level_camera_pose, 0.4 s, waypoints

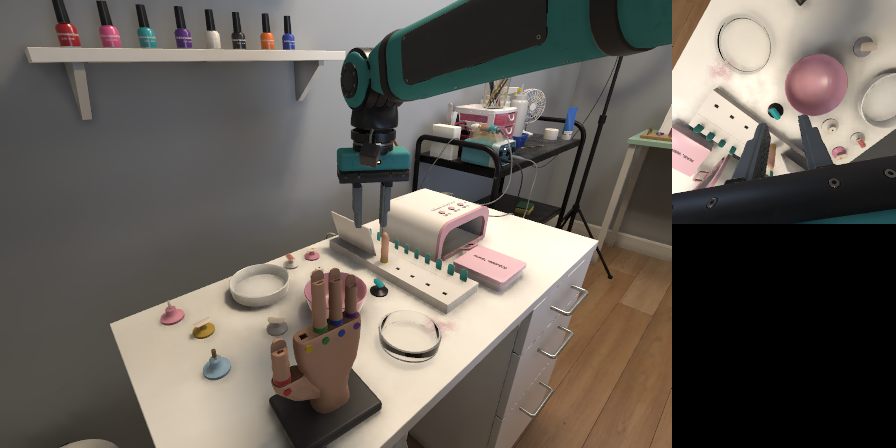R 57 247 550, 0 100 0, -100 0 -8, 32. Camera 435, 0 42 91, 100 1 0
R514562388500600500400500492032

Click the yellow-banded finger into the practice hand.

R524575416500600500420500440032
